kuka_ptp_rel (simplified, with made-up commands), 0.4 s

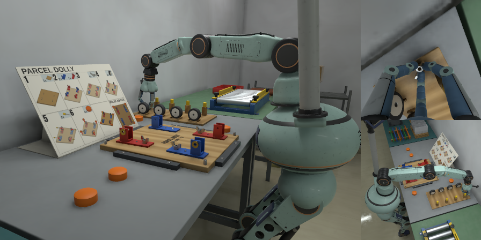R joints 15 72 29 -1 63 139, 698 -202 828, 13 -9 -99, -88 -47 -7, 12, tips 0 -15 147, 10 6 147, -13 8 147. Torso joints 273. Base. Camera -85 1037 1114, 41 -88 -24, -90 -43 2

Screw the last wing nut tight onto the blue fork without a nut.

PTP_REL {A1 -0.04, A2 -1.77, A3 2.06, A4 0.12, A5 -0.33, A6 -0.75}
GRIP(0.0)
SET_thumb({thumb_x 0.0, thumb_y 2.5, thumb_z -1.6})
SET_index({index_x -4.3, index_y -2.0, index_z -2.2})
SET_middle({middle_x 3.5, middle_y -3.3, middle_z -2.2})
